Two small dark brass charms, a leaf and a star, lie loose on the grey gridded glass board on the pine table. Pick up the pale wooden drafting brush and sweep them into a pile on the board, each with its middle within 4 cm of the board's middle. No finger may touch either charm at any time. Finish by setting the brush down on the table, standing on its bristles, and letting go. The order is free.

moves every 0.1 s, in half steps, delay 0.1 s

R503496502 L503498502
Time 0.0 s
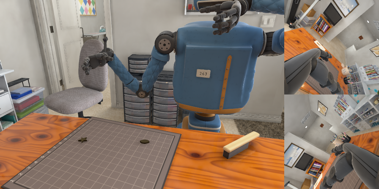C522 R452546463546499411412515454096t517487622i529606624m506607625r482607621e502603523 L559498427402518494488468594096t517513622i529394623m506393625r482393621e656499405

R508496496500498503500t500506502i499494501m500494500r501494500
R518496486499496507500t500511502i499489501m500488500r501488500
R532498472499492514500t500512501i499489501m500488500r501489500
R546498458500486520500t500512500i499488500m500488500r501489500
R559498447499482524500t500510500i499488500m500488500r501488500
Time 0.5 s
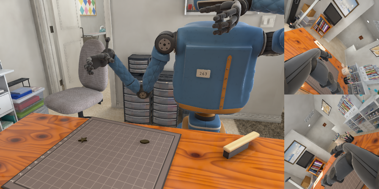C522 R457546458550502414414509450079t517499624i528594625m506595625r483595621e503603521 L559498427402518494488468594096t517513622i529394623m506393625r482393621e656499405

R567500441498480529500t500511500i499489500m500488500r501489500
R571500439498480532500i500495500m500493500e510508467
R571500439499480530500t500510500i500496500m500499500r500495500e508506468
R573500440499480530500t500500499m500498500r500498500e507504472
R573502443499480530500t500502500i500496500m500495500r500496500e505502474
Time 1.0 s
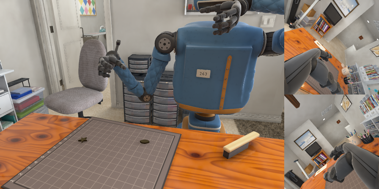C522 R476547442563517425426485434052t517514624i527581625m506583625r484582621e506606514 L559498427402518494488468594096t517513622i529394623m506393625r482393621e656499405

R575506444499480530500t500508499i500495499m500496499e505502474
R577506444498480532500t501523496i499487498m500494498e503502474
R579508445498480532500t500503500i500498500m500499500e503502474
R578510447499480530500t500493501i500504501e501500473
R580512451499480530500e501498473
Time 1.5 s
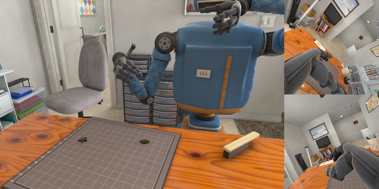C522 R497550426569536437448465422034t517525623i526573624m506577624r485578621e507606507 L559498427402518494488468594096t517513622i529394623m506393625r482393621e656499405

R581514452499480530500e501500473
R584518452499480530500e501500470
R587520454499480530500e502498468
R587522457499480530500e505498468
R588524460499482530500e504496465
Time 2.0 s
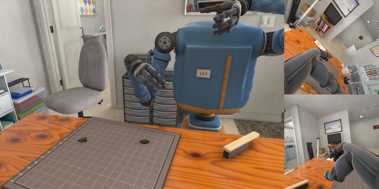C522 R521556413567555451476453415046t517516624i526578625m506578624r485578621e508606499 L559498427402518494488468594096t517513622i529394623m506393625r482393621e656499405

R591526459499482530500e507496462
R592530461499480530500e511496460
R593532463498480532500e512494459
R594532465499480530500e494488459
R594534467499480530500e486484456
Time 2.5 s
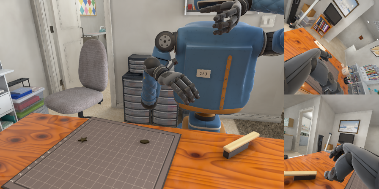C522 R546566403556573461507449414046t517516624i526578625m506578624r485578621e510605489 L559498427402518494488468594096t517513622i529394623m506393625r482393621e656499405

R593538469499480530500
R594538467498480529500e504482447
R596536469498482529500e502476443
R591540472499482527500e499470440
R588544473500484526500e500468442
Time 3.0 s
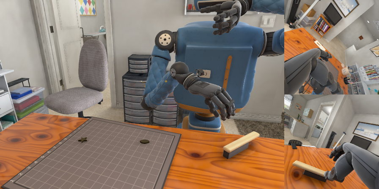C522 R572577394540587470537454419046t517516624i526578625m506578624r485578621e510600475 L559498427402518494488468594096t517513622i529394623m506393625r482393621e656499405

R568550475501488518500e495472455
R547554479500492510500e499488482
R527550485
R515538491500500500500
R505522497
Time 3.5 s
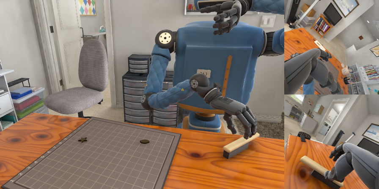C522 R586591389531591473549460423046t517516624i526578625m506578624r485578621e511596467 L559498427402518494488468594096t517513622i529394623m506393625r482393621e656499405

R501506498
hold
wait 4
R499496504
hold
hold
